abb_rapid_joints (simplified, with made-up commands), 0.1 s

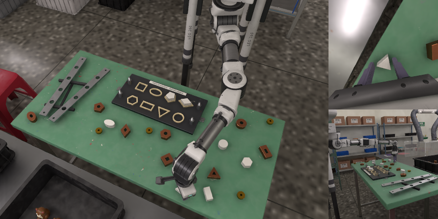R joints -14 88 97 41 -94 -84 32, 932 -78 22, 0 0 -100, -86 -51 0, 50. Torso joints 615. Base. Camera 1272 -88 1023, -57 -10 -81, -18 98 0
MoveAbsJ [-14.1,88.2,97.0,41.4,-94.1,-84.2,32.2], v10, fine, tool0;
g_MoveTo 50.2;
Set_torso [615.4];
Set_base [0.0,0.0,0.0];

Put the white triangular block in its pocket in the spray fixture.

MoveAbsJ [-14.2,88.3,97.0,41.5,-94.2,-84.3,32.2], v10, fine, tool0;
g_MoveTo 10.2;
Set_base [-0.1,0.1,0.0];
